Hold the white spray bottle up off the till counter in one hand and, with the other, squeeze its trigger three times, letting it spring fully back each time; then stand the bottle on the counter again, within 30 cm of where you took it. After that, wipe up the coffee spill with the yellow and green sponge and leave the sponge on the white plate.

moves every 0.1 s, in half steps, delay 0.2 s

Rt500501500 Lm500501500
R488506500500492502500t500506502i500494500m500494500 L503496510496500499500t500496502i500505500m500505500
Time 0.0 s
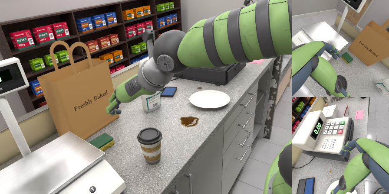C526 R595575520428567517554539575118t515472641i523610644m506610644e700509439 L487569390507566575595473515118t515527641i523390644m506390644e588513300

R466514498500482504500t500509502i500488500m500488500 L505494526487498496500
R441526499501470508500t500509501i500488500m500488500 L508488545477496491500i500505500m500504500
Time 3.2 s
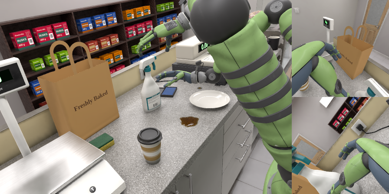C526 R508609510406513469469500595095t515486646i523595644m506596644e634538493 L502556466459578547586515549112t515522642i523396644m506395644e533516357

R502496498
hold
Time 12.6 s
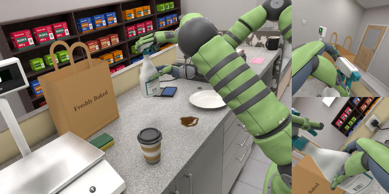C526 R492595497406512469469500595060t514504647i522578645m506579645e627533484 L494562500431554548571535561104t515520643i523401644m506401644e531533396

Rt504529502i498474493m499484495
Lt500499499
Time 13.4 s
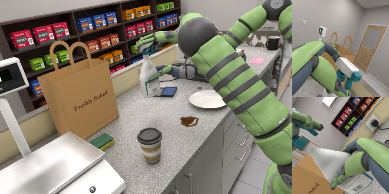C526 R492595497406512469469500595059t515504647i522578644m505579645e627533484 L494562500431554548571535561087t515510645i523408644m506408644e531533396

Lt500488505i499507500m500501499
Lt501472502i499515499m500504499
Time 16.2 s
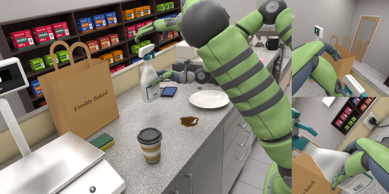C526 R492605497406512469469499595060t514504647i522578645m505579645e622538486 L496550487449565557585526545106t515519643i523398644m506399644e529521372

R502546498 L476492483497516488500
R502530500
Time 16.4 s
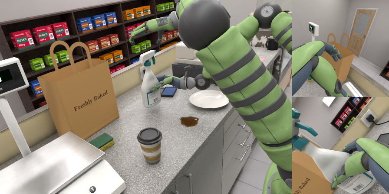C526 R492612497405512470469498595060t514504647i522578645m505579645e620542488 L493550484458569559590522538106t515519643i523398644m506399644e528520366

R504514500 L500498496
L502498498
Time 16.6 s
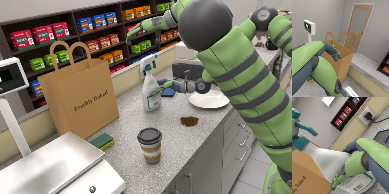C526 R492615496405512470469498595060t514504647i522578645m505579645e618544489 L491550483462570560592520535106t515519643i523398644m506399644e528520363

hold
R502498498
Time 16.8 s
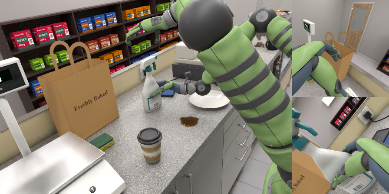C526 R492616497405512470469498595060t514504647i522578645m505579645e618545489 L491550483462570560592520535106t515519643i523398644m506399644e528520363

hold
R502500498t502522502i499481496m500488497 L499498494
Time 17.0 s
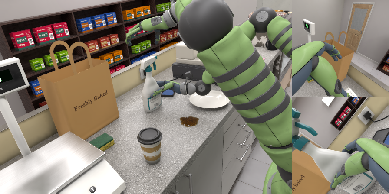C526 R492616497405512470469498595060t514504647i522578645m505579645e618545489 L491550483462570560592520535106t515519643i523398644m506399644e528520363

Rt501507501i500493499m500496499 L490502469500498498500
R506498501t500499500i500501500m500501500 L476504440502494498500
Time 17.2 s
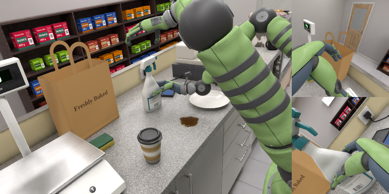C526 R492616497405512470469498595060t515504647i522578645m505579645e618545489 L491550483462570560592520535106t515519643i523398644m506399644e528520363

R527490523t499499500i500501500m500501500 L465508416501490496500
R554482548t499499500i500501500m500502500 L460508404501490494500
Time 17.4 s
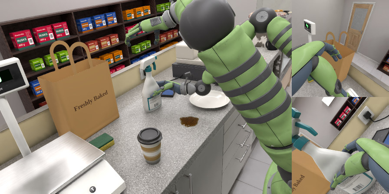C526 R492616497405512470469498595063t515502646i523579645m505580645e618545489 L489550479461571560591519536106t515519643i523398644m506399644e529518359

R582474572t500499500i500502500m500502500 L459510400499490494500
R596472577t500497500i500504500m500504500 L459510398499488494500
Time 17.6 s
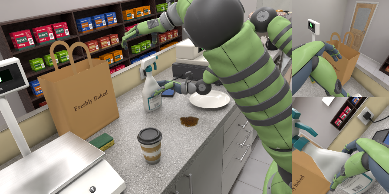C526 R495615500405512470469498595065t514501646i522580645m505581645e621543490 L486551471461571559590518539106t515519643i523398644m506399644e531516352

R602468542503496496500t501490497i500510499m500509499 L459510398499488494500
R602466495505494489500t500485499i500512499m500512499e582438482 L457510399499488494500
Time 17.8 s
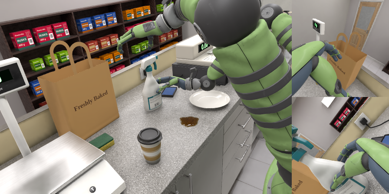C526 R504612507405512470469498595067t514500646i522582645m505583645e629541493 L482552462460571558589516542106t515519643i523398644m506399644e535514345

R591464440508492487500t501491497m501508498e569426457 L459508398499488494500
R575468406510490485500m501504499 L457510397499488494500
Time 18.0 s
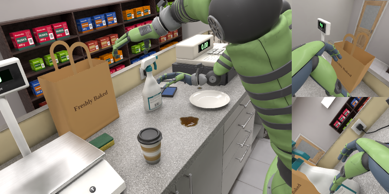C526 R513610508406515469468497595083t515492645i523590644m505590645e637536492 L478553453460572556588514545106t515519643i523398644m506399644e540511339

R556474384512488480500 L457510399499488494500
R535476377513488478500i501500500 L457510399501488494500
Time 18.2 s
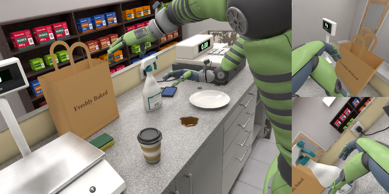C526 R520607501408520467465496594091t515487643i523594644m506594644e642529487 L474555444459573555587513548106t515519643i523398644m506399644e546509334

R500480373515486476500 L457510399501488494500
R463488378517484476500 L457510399500488496500
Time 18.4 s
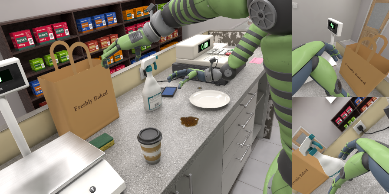C526 R524606490410527465462495592091t515488643i523594644m506594644e645524482 L470556436458574553585511551106t515519643i523398644m506399644e551508330

R430494390517484476500 L457512399500488496500
R407500403515486476500 L457510399499488494500
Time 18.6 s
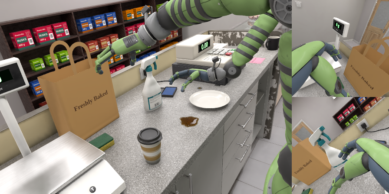C526 R522605479414535462457493590091t515488643i523594644m506594644e645520476 L466557427458574552583510554106t515519643i523398644m506399644e557507327

R395502414513488476500 L457510399499488494500
R385504422513488478500 L457510399499488494500e543496491
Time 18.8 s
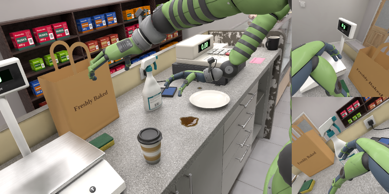C526 R514605470419543460453492588091t515488643i523594644m506594644e639519472 L462558418457575550582508557106t515519643i523398644m506399644e561506325

R380504430514488480500 L457510399499488494500
R379506436514488480500 L459510398501488496500
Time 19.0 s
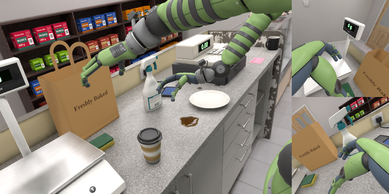C526 R504606463424550459449493586091t515488643i523594644m506594644e631520467 L458559409457576549580507560106t515519643i523398644m506399644e565506324

R378508441514490482500 L459508398501488496500
R376508443514490482500 L459510398499488494500
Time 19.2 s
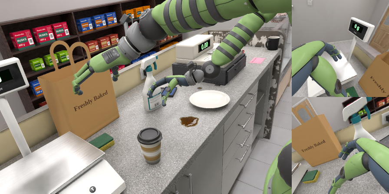C526 R494608458429557458445492583091t515488643i523594644m506594644e623521462 L454560400456577547578505563106t515519643i523398644m506399644e568506324

R374510443512490482500 L457510399499488494500
R374508445512490482500 L457510401499488494500
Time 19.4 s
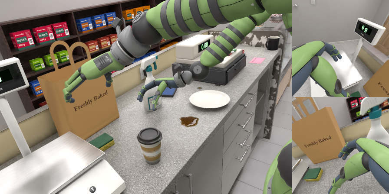C526 R483609453434562458442492581091t515488643i523594644m506594644e614524454 L450561391456577546575504565106t515519643i523398644m506399644e570506323

R374508445512490482500 L459508400500488496500
R376508445514490484500 L459508400500488496500
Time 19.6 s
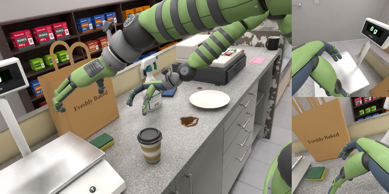C526 R472610448439567458439493579091t515488643i523594644m506594644e604528445 L446563382456578544573503568106t515519643i523398644m506399644e570506323

R378514445512490484500 L462508406500490496500
R382520446512492484500e400622410 L468508417501490496500
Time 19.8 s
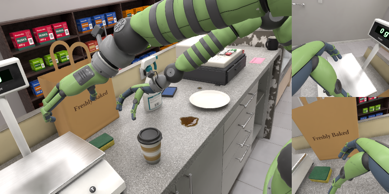C526 R461612443444572459436494576091t515488643i523594644m506594644e595534434 L442564373456579543571502571106t515519643i523398644m506399644e570506322

R399536452510494487500e414628438 L479504444
R423548461509496491500 L493500473500496498500
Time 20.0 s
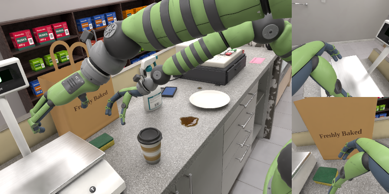C526 R450614438450576460433495574091t515488643i523594644m506594644e586545425 L438565365456579542569500573106t515519643i523398644m506399644e569506322

R455542475
L504496500
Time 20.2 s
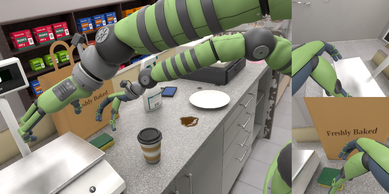C526 R443618434454580461432496573091t515488643i523594644m506594644e579555421 L437565362456579542568499574106t515519643i523398644m506399644e569506322

hold
hold
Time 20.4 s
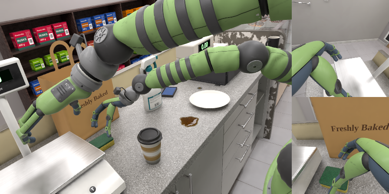C526 R440621433454580462431495572091t515488643i523594644m506594644e577560420 L437565362456580541568500574106t515519643i523398644m506399644e569506322

hold
hold
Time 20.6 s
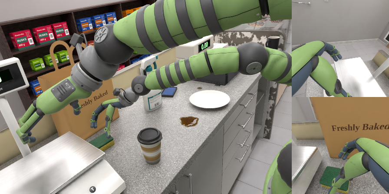C526 R440621433454580462431495573091t515488643i523594644m506594644e577560420 L437565362456580541567500574106t515519643i523398644m506399644e569506322

R502498500
hold
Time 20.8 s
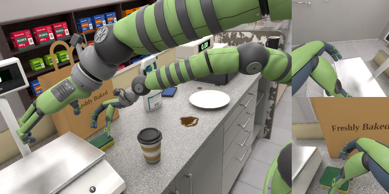C526 R440621433454580462431495573091t515488643i523594644m506594644e577560420 L437565362456580541567500574106t515519643i523398644m506399644e568506322

L504496503
hold
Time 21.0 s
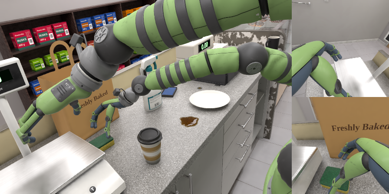C526 R440621433454580462431495573091t515488643i523594644m506594644e577560420 L437565362456580541568500574106t515519643i523398644m506399644e568506322

hold
hold
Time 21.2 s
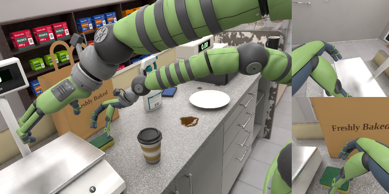C526 R440621433454580462431495573091t515488643i523594644m506594644e577561420 L437565362456580541568500574106t515519643i523398644m506399644e568506322

R502518498t500499500i500501500
R498538496500498500500
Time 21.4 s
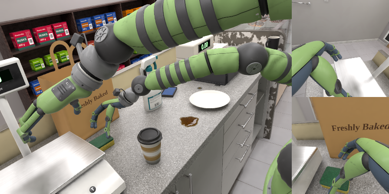C526 R440621433454580462431495573091t515488643i523594644m506594644e577561420 L437565362456580541568500574106t515519643i523398644m506399644e568506322

R495552495
R495548493
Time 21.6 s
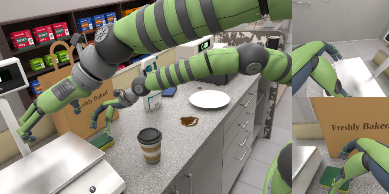C526 R439624432454580462431495572091t515488643i524594644m506594644e576562420 L437565362456580541568500574106t515519643i523398644m506399644e568506322

R495542493500500502500
R497536492
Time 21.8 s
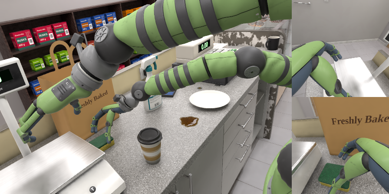C526 R438629432454580461431495572092t515488643i524594644m506594644e575565421 L437565362456580541568500574106t515519643i523398644m506399644e568506322

R500522496
hold
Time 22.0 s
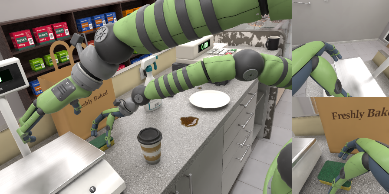C526 R438632431454580461431495572092t515488643i524594644m506594644e574567421 L437565362456580541568500574106t515519643i523398644m506399644e568506322

hold
Rt500503500i500498500m500497500
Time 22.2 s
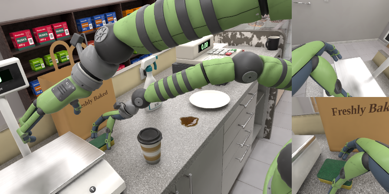C526 R438634431454580461431495572092t515487643i524594644m506594644e574567420 L437565362456580541568500574106t515519643i523398644m506399644e568506322

R502498500t500509502i500492500m500492500
Rt500513502i500488500m500488500
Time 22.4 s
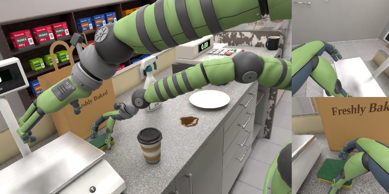C526 R438634431454580461431495572091t515488643i524594644m506594644e574567420 L437565362456580541568500574106t515519643i523398644m506399644e569506322

Rt500512502i500488500m500488500
Rt500511502i500488500m500488500
